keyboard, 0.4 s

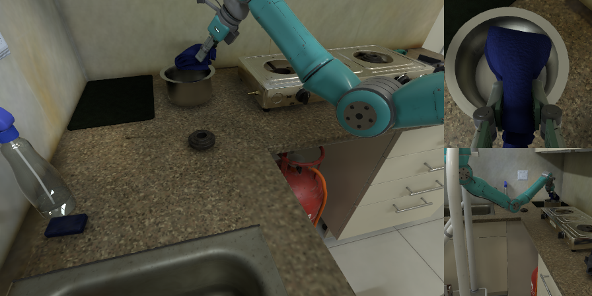R -60 249 753, -56 78 28, 45 0 89, 23. Camera 1265, -1 64 76, 100 1 0

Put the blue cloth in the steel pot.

> a30 f6 s6 x8
